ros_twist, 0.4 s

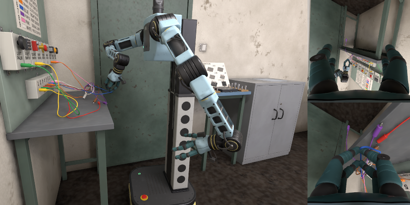R 334 -108 908, 36 -37 -86, 72 69 0, 0, tips 19 -3 132, 19 7 132, -19 6 132, -19 -4 132. L 3 366 724, 64 -67 -39, 68 72 -12, 112, tips 19 66 131, 19 -66 131, -19 -66 131, -19 66 131. Base. Camera 290 1053 1101, -20 -95 -24, -98 20 2

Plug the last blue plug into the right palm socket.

right_twist: {linear: {x: 0.000, y: 0.000, z: 0.000}, angular: {x: 0.00, y: 0.00, z: 0.00}}
right_gripper: {position: 0.000}
right_thumb: {thumb_x: 0.000, thumb_y: 0.000, thumb_z: 0.000}
right_index: {index_x: 0.000, index_y: 0.000, index_z: 0.000}
right_middle: {middle_x: 0.000, middle_y: 0.000, middle_z: 0.000}
right_ring: {ring_x: 0.000, ring_y: 0.000, ring_z: 0.000}
left_twist: {linear: {x: 0.000, y: 0.000, z: 0.000}, angular: {x: 0.00, y: 0.00, z: 0.00}}
left_gripper: {position: 0.112}
left_thumb: {thumb_x: 0.000, thumb_y: 0.000, thumb_z: 0.000}
left_index: {index_x: 0.000, index_y: 0.000, index_z: 0.000}
left_middle: {middle_x: 0.000, middle_y: 0.000, middle_z: 0.000}
left_ring: {ring_x: 0.000, ring_y: 0.000, ring_z: 0.000}
cmd_vel: {linear: {x: 0.000, y: 0.000}, angular: {z: 0.000}}
